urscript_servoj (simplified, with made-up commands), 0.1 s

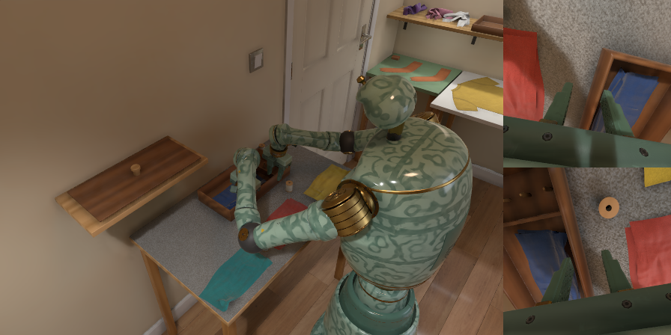R joints 63 7 -54 84 92 -135 14, 536 -35 104, 12 1 -99, -99 -3 -12, 40. L joints 57 23 -46 95 98 -138 11, 533 152 101, 11 0 -99, 99 2 11, 40. Torso joints 276. Base. Camera -202 892 1106, 53 -57 -63, -75 -67 -3
right: servoj([1.1009, 0.1255, -0.9464, 1.4705, 1.6023, -2.3478, 0.2387])
right: rq_move(162)
left: servoj([0.9993, 0.3990, -0.8087, 1.6638, 1.7026, -2.4040, 0.1896])
left: rq_move(162)
set_torso([0.276])
set_base([0.000, 0.000, 0.0000])

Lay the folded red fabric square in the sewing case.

right: servoj([1.0864, 0.1613, -0.9951, 1.5730, 1.7184, -2.4184, 0.3587])
left: servoj([0.9844, 0.4708, -0.8657, 1.7900, 1.8182, -2.4404, 0.3407])
